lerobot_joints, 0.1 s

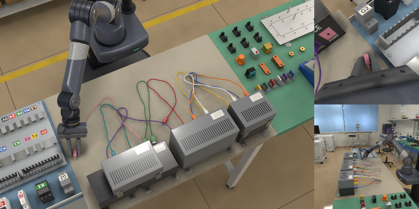R joints 39 49 69 24 25 -34, 608 -396 17, 59 -26 -77, -40 -92 0, 25. Torso joints 356. Base. Camera 1267 -398 1503, -42 24 -88, 46 89 2
{"j1.pos": 39.1, "j2.pos": 48.7, "j3.pos": 69.4, "j4.pos": 24.1, "j5.pos": 24.8, "j6.pos": -34.0, "grip.pos": 22, "t1.pos": 355.6, "forward.pos": 0.0, "left.pos": 0.0, "turn_left.pos": 0.0}

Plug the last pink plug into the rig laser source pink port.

{"j1.pos": 39.2, "j2.pos": 48.6, "j3.pos": 69.6, "j4.pos": 24.6, "j5.pos": 24.6, "j6.pos": -34.4, "grip.pos": 22, "t1.pos": 355.6, "forward.pos": 0.1, "left.pos": 0.0, "turn_left.pos": 0.0}
